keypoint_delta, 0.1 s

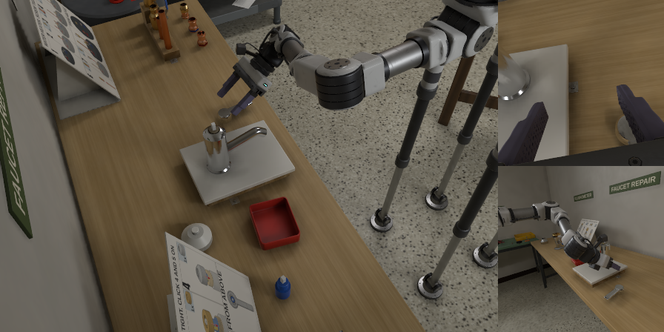R -95 950 998, -70 60 -39, -49 0 87, 73. Base. Camera 1068, -3 78 63, 100 4 0

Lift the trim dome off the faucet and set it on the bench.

R503460446498498497497498506 B500500500
